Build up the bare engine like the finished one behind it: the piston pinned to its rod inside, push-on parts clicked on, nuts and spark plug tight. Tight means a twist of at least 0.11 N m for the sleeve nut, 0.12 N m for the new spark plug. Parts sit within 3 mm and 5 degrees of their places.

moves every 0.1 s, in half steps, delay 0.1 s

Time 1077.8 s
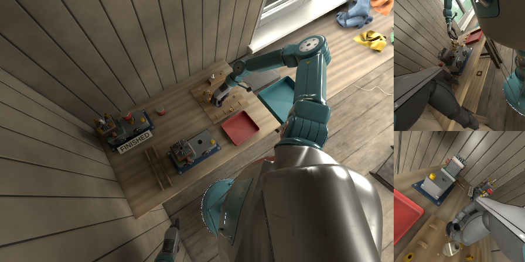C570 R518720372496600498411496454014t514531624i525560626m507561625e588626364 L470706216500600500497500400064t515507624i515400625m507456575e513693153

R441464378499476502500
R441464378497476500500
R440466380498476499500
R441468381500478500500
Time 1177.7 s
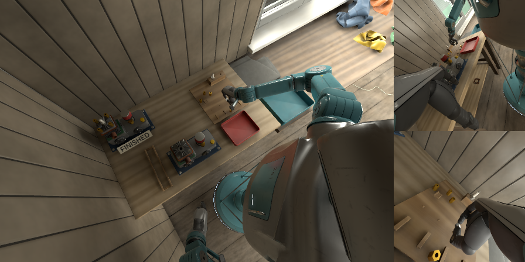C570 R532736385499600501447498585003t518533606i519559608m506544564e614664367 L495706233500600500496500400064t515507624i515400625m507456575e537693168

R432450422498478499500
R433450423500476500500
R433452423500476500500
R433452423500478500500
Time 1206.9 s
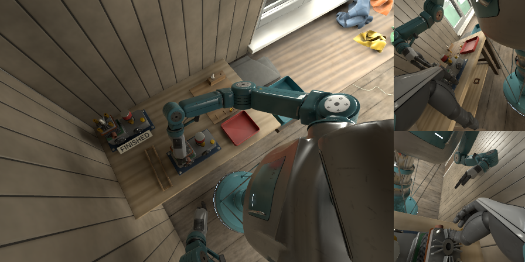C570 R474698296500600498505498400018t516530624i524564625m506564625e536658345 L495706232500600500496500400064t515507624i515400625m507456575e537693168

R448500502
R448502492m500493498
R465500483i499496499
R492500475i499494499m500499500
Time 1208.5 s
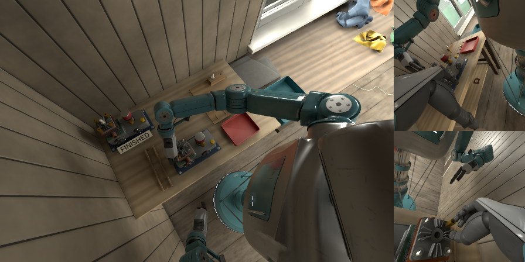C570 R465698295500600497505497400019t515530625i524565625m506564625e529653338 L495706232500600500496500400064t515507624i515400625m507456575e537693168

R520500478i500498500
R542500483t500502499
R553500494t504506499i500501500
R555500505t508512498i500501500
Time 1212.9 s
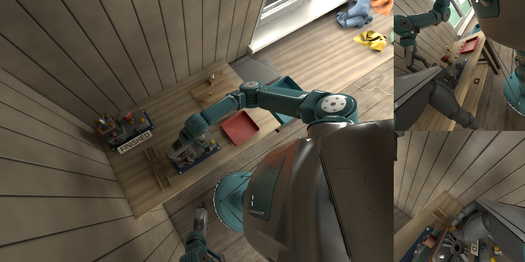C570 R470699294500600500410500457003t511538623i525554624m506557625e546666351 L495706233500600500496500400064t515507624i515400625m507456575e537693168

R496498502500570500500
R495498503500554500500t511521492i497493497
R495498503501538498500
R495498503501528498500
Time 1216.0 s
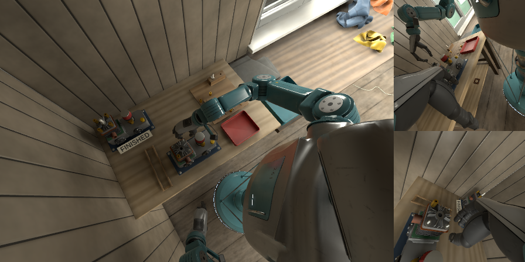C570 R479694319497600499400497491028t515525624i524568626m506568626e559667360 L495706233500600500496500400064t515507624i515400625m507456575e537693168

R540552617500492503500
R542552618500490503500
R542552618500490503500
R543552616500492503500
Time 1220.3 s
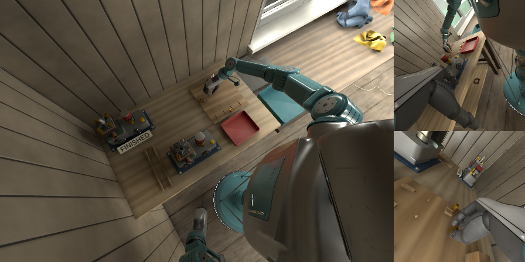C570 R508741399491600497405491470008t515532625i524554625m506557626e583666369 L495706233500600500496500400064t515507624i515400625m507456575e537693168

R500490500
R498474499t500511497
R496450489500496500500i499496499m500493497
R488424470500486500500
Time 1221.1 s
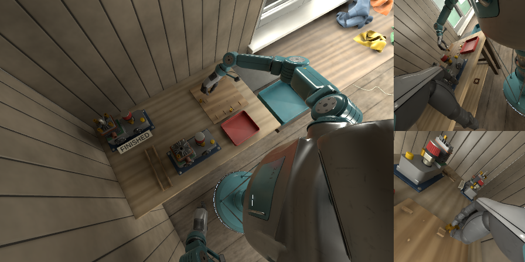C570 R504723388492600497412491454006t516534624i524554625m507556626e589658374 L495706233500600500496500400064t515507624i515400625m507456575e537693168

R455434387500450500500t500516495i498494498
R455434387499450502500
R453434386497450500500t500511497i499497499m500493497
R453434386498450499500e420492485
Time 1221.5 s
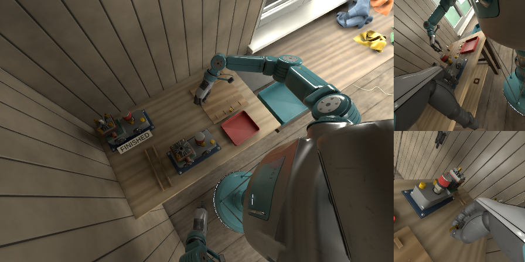C570 R494709364494600494434492426006t515534624i523554625m506556626e580657374 L495706233500600500496500400064t515507624i515400625m507456575e537693168

R455434387500450500500e412488478
R455434387500452500500e407486469
R455434387498452499500
R455434387498450499500
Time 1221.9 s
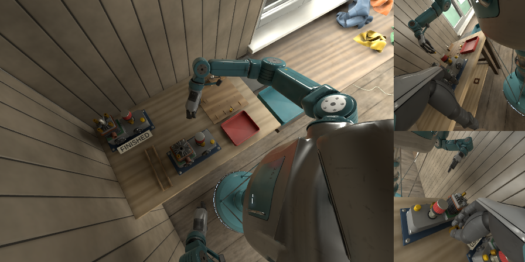C570 R485695340496600493464492407006t515534624i524554625m507556626e562655369 L495706233500600500496500400064t515507624i515400625m507456575e537693168

R455450393499452502500
R461480402499458502500
R472512429500470500500t499513496i499496498m499492496
R485532465500486500500t500514495i499495498m499491495
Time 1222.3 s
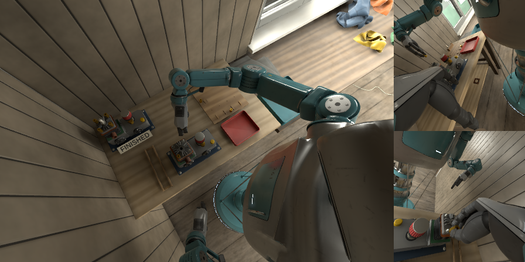C570 R476685318499600491498491400006t515534624i524554625m507556626e542651357 L495706232500600500496500400064t515507624i515400625m507456575e537693168

R496536489500496500500t500516495m499490495
R500526500t500511497i500497499m499493497
R502514501
hold
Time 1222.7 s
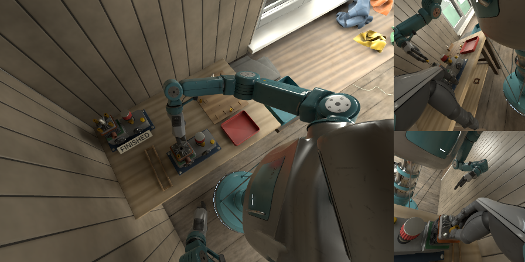C570 R474691313500600491505491400006t515534624i524554625m506556626e538653352 L495706233500600500496500400064t515507624i515400625m507456575e537693168

hold
hold
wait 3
R500502500500500503500
R500506500
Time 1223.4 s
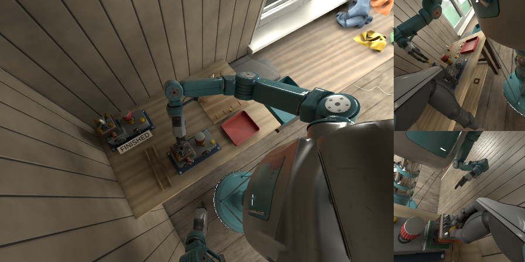C570 R474692313500600491504491400006t515534624i524554625m506557626e538653352 L495706233500600500496500400064t515507624i515400625m507456575e537693168

R502508501502498504500
R503510500502498504500
R503512500
R500512500500500503500
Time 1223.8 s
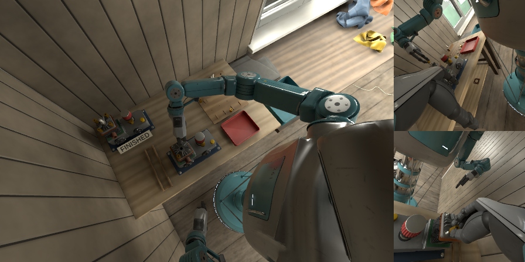C570 R474693313497600492505492400006t515534624i524554625m506557626e539654353 L495706233500600500496500400064t515507624i515400625m507456575e537693168

R500510500
R500510500
R500510500
R500512500t499511496i499498499m500492496
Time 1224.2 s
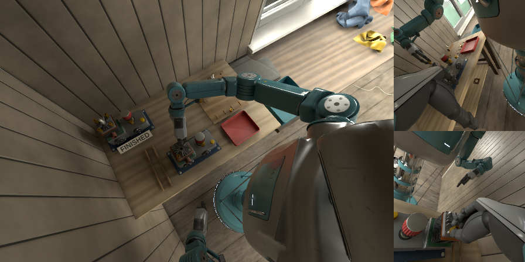C570 R474696313496600492505493400006t515534624i524554625m506557626e540655353 L495706233500600500496500400064t515507624i515400625m507456575e537693168

R500510500
R500510500
R500506500
R500504500
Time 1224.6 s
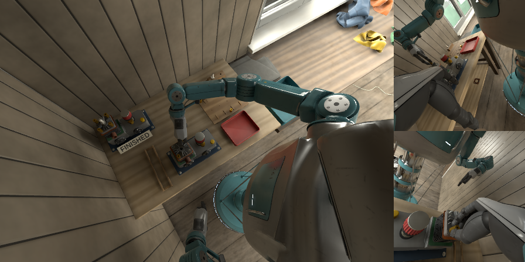C570 R474697313496600492505493400006t515534624i524554625m506557626e540656353 L495706233500600500496500400064t515507624i515400625m507456575e537693168

Rt499512496i499497499m500491496
Rt499511497m500492496
Rt499513496m499491496
Rt499514495i499496498m499490495
Rt499512497i499497499m499492497
Rt500504499i500499500m500497499
Rt500499500i500501500m501500500
Rt500498500i500501500m501501500
Rt500498500i500502500m500502500
Rt500498500i500503500m500502500
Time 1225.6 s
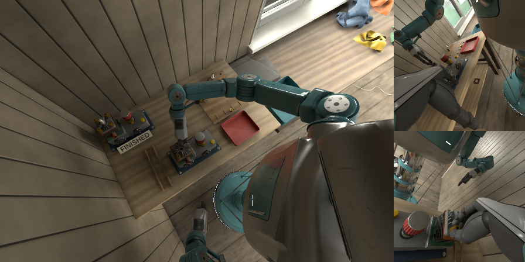C570 R474698313496600492505493400009t515532624i524555625m507558626e540656353 L495706232500600500496500400064t515507624i515400625m507456575e537693168

Rt500496500i500504500m500504499
Rt500498500
Rt500500499i500504500m500504500
Rt500501500i500504500m500502500
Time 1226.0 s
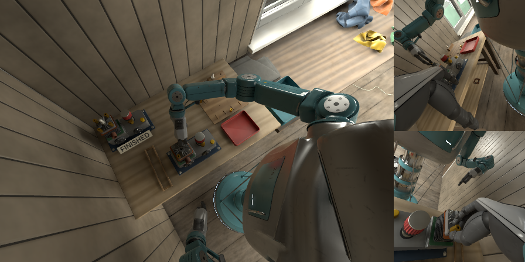C570 R474698313496600492505493400016t515529624i524559625m507561625e540656353 L495706233500600500496500400064t515507624i515400625m507456575e537693168

R499500502501500498500
R497498513507500495500
R492498519509500492500
R477498510508500493500
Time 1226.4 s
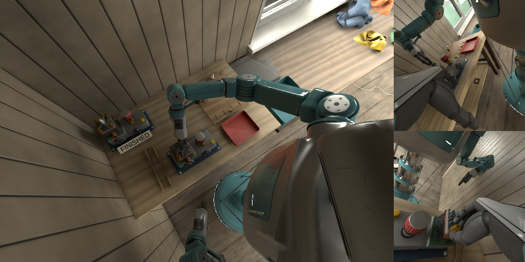C570 R474698314498600494505494400018t515530624i524563625m507563625e540656352 L495706233500600500496500400064t515507624i515400625m507456575e537693168

R463500496m499498499
R468500482
R489500476i499495499
R520500478e516510515
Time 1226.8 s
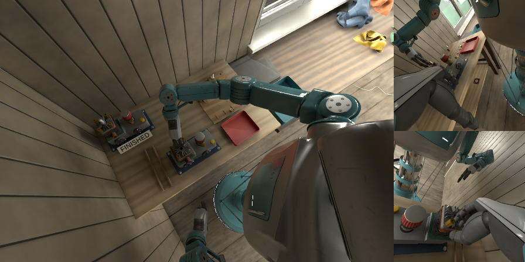C570 R469698314501600497505497400019t515530624i524564625m506564625e533652347 L495706232500600500496500400064t515507624i515400625m507456575e537693168

R542500485i500500501e534516535
R552500498i500501500
R551502510t503502500
R533502519t505505499
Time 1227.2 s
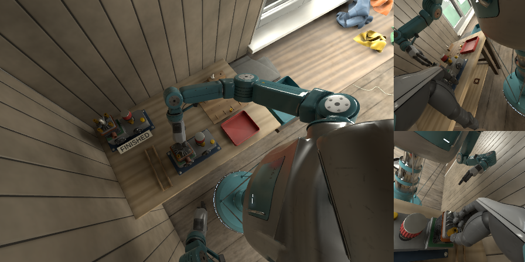C570 R475698311500600498505498400022t511526625i524563626m506563625e539655352 L495706233500600500496500400064t515507624i515400625m507456575e537693168

R507498526
R478500524t500501500
R458500515
R448500502
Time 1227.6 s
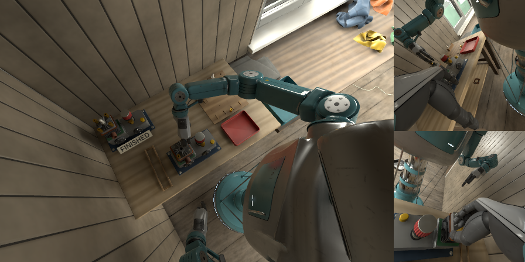C570 R478698316501600497505497400018t516531624i524563625m506565625e541655355 L495706233500600500496500400064t515507624i515400625m507456575e537693168

R449502493m500494499
R467500481i499497500
R490500474i499495500m500499500
R519500477i500498500
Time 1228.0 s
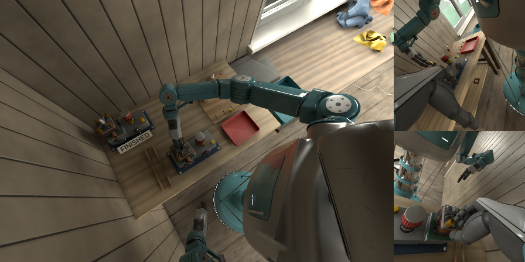C570 R469698314501600497505497400018t515530625i524565625m506563625e533652347 L495706233500600500496500400064t515507624i515400625m507456575e537693168

R540500486m500501500
R551500500
R551500510i500501500
R536500519t506505499
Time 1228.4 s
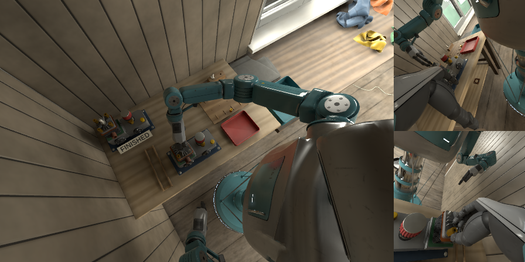C570 R474698311500600498505498400020t510527625i524563625m506563625e539655352 L495706233500600500496500400064t515507624i515400625m507456575e537693168

R508500525
R478500524t501501500
R456500516
R448500502t499499500
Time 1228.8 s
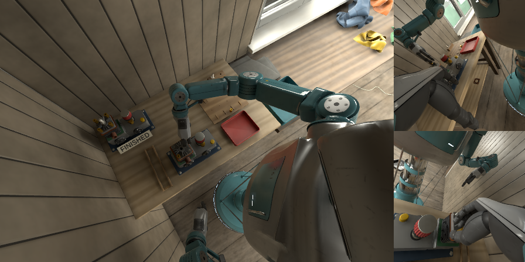C570 R478698316501600497505497400018t516531624i524563625m507565626e541656354 L495706233500600500496500400064t515507624i515400625m507456575e537693168

R449502493m499494498
R467500481
R490500474i499495499m500499500
R520500475e516508515
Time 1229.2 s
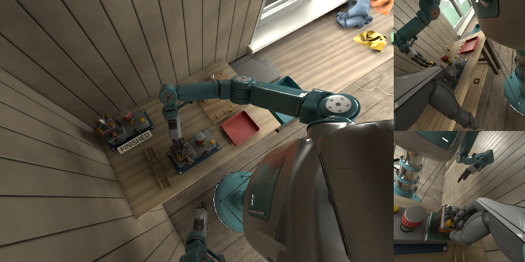C570 R469698314501600497505497400019t515530624i524565626m506563625e533652347 L495706233500600500496500400064t515507624i515400625m507456575e537693168

R542500485i500499500
R551500500
R550502512i500501500
R533500519t506505500
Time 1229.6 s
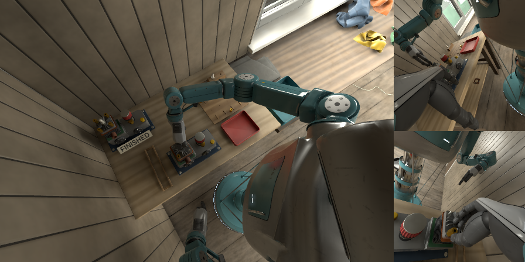C570 R475698311500600498505498400022t510526625i524563625m506563625e539655352 L495706233500600500496500400064t515507624i515400625m507456575e537693168

R507498526
R478500524t501501500
R459502516
R449500500t499500500
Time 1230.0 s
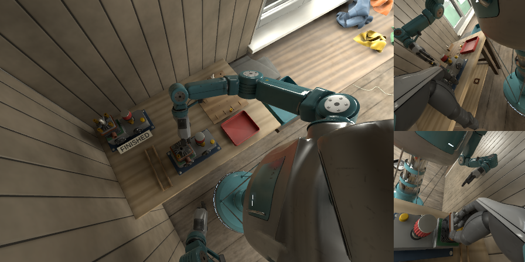C570 R478698316501600497505497400018t516531624i524563625m507565626e541655355 L495706233500600500496500400064t515507624i515400625m507456575e537693168

R448502492m499494498
R465500483
R490500477i499495499m500499500
R520498475i500498500
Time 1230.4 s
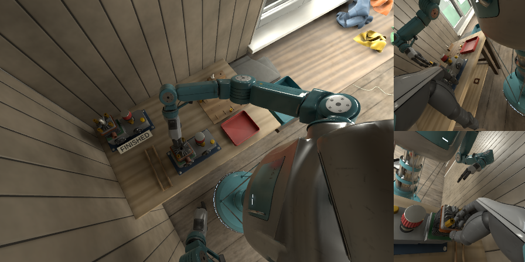C570 R469698314501600497505497400018t515530624i524565626m506563625e533652347 L495706233500600500496500400064t515507624i515400625m507456575e537693168

R541500484
R551500500
R550502512
R535502517t506505500i500501500
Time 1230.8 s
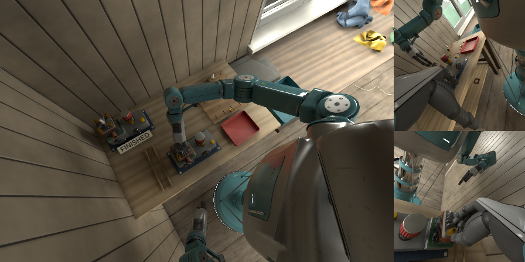C570 R475698311500600498505498400021t510526625i524563625m506563625e539655352 L495706233500600500496500400064t515507624i515400625m507456575e537693168

R508500525
R478500524t501501500
R458500517
R448500502
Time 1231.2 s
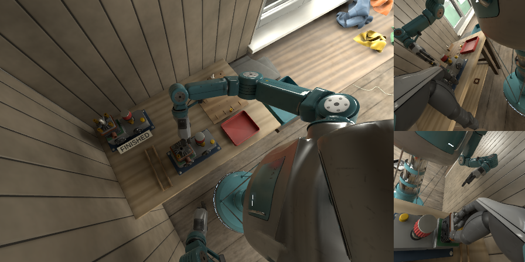C570 R478698316501600497505497400018t516531625i524564625m507564626e541656354 L495706233500600500496500400064t515507624i515400625m507456575e537693168

R448500492m499494498
R467500481i499497499
R492500475i498495499
R520500478i499498500m500501500
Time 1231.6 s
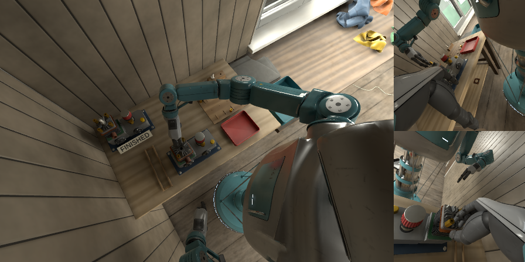C570 R469698314501600497505497400018t516531625i524565626m506563625e533652347 L495706233500600500496500400064t515507624i515400625m507456575e537693168

R541500484m500501500e533516532
R550500499
R551502510i500501500
R536502519t505505499
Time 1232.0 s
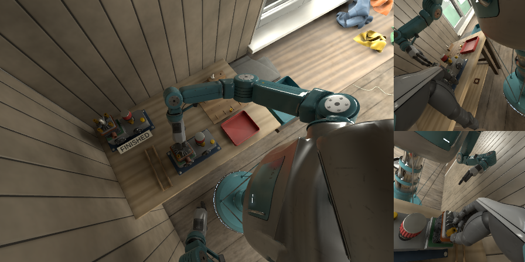C570 R475698311500600498505498400022t511526625i523563626m506563625e539655352 L495706233500600500496500400064t515507624i515400625m507456575e537693168

R507500526
R478500524
R458500515t500499500
R449500500
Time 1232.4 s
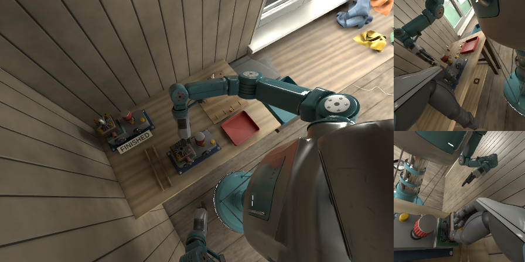C570 R478698316501600497505497400018t516531624i523564626m507565626e541655354 L495706233500600500496500400064t515507624i515400625m507456575e537693168

R448500492m499494498
R465500483i500497499
R492500475i500495499m500499500
R522500476i500498499
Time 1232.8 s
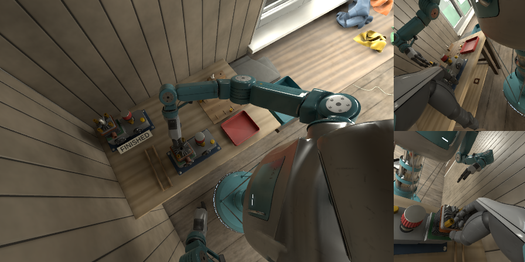C570 R469698314501600497505497400018t515530624i524565626m506563625e533652347 L495706233500600500496500400064t515507624i515400625m507456575e537693168

R541500484
R550500499i500501500
R549500509t503502500
R535500507t505506500
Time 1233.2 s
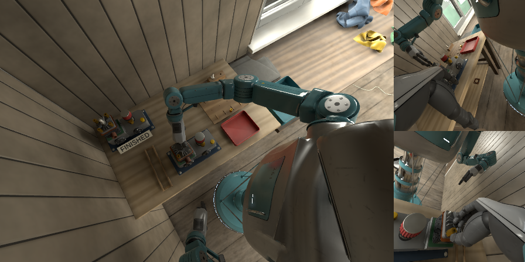C570 R475698311500600498505498400022t511526625i524563625m506563625e539655351 L495706233500600500496500400064t515507624i515400625m507456575e537693168

hold
R500500500t500501500
hold
hold
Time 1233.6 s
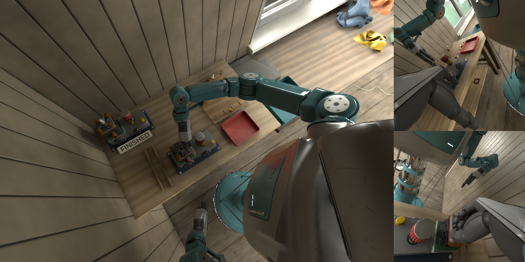C570 R479698312500600498505498400017t516531625i524563625m506563625e542657354 L495706233500600500496500400064t515507624i515400625m507456575e537693168

R500500513
R496500525
R477500525
R459500516
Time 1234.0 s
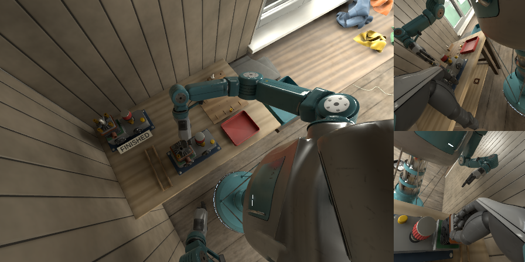C570 R479698315501600498505498400018t515531625i524563625m506563625e542656355 L495706233500600500496500400064t515507624i515400625m507456575e537693168

R449500500
R448502492m499494498
R467500481i499497500m500495499
R490500474m500499500
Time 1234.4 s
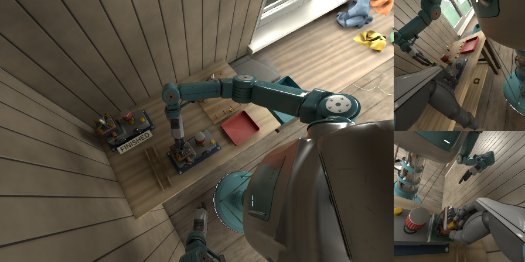C570 R471698315501600497505497400020t515531625i525567626m506564625e535653348 L495706232500600500496500400064t515507624i515400625m507456575e537693168

R520500475e516510515
R541500484m500501500e534516535
R551500500
R551502513
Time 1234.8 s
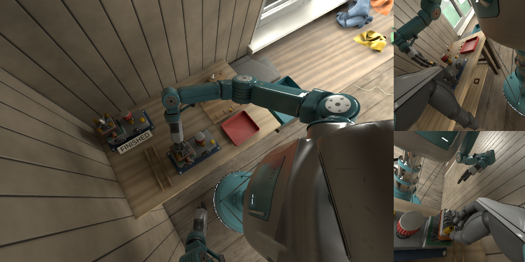C570 R473698311500600498505498400019t512529625i524563626m506563625e536654350 L495706232500600500496500400064t515507624i515400625m507456575e537693168

R535502520t506505499
R508500525
R478500524t501501500
R458500515
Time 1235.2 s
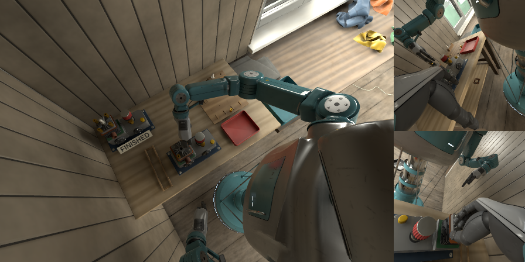C570 R479698314500600498505498400017t515531624i524563626m506563625e542656355 L495706232500600500496500400064t515507624i515400625m507456575e537693168

R448500502
R448500492m499494498
R465500483
R492500475m500499500
